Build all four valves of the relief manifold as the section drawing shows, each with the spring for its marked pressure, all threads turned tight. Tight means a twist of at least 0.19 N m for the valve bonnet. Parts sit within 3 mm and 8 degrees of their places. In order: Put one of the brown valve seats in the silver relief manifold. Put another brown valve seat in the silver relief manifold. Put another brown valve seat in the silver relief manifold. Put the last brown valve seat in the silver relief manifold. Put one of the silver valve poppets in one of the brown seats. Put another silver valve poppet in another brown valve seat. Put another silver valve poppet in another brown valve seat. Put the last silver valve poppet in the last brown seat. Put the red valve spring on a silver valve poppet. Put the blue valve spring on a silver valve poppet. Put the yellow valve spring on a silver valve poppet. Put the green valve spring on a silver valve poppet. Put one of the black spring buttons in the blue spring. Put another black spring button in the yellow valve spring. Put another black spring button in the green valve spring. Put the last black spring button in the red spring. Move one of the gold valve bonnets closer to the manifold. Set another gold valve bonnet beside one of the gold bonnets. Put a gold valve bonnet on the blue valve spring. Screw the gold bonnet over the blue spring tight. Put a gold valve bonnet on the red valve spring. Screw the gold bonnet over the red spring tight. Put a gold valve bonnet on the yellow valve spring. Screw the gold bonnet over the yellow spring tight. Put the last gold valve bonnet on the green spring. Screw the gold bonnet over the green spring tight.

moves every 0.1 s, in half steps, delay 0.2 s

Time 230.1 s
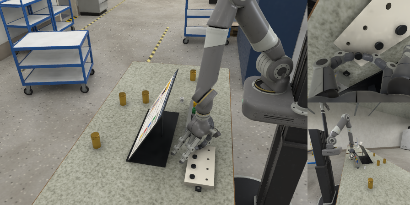C533 R546709482500600500416500446019t500476658i530623658m500519660r470624658e569547507

R501492503i500492506r500492506
R499480509i500492506r500492506
R496470526500498500500i500492505r500492505
R495462544500494500500i500492505r500492505
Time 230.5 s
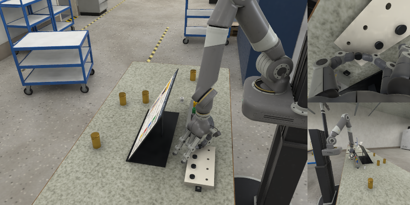C533 R546708482500600500416500446017t500477657i530614666m500518659r470614666e570547508

R495454564500490500500i500492505r500493505e546468555
R496446581500488500500i500492505r500492505e563462546
R498444587498490499500i500492504r500495503e574464536
R499444588499492497500i500495502r500501499e573468534
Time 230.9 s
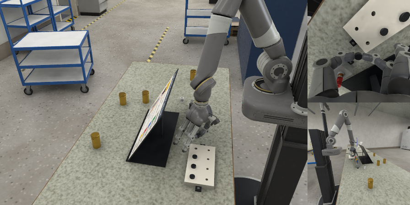C533 R545698494500600500419500441017t500477657i530605672m500518659r470606671e577541517

R501446589501494498500i500497501r500501499e571474530
R504448591i500497501r500499500
R510454594
R511460595501504498500i500497501r500497502
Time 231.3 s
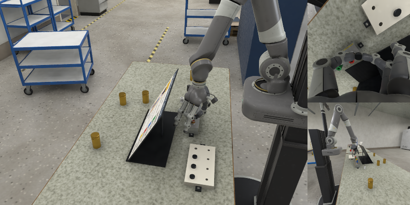C533 R545686513500600500423500437017t500477657i530598675m500518659r470603673e594533525

R514468599501512498500r500496502
R517478601503516499500
R519494602503518499500r500499500
R518506603500520500500r500499500
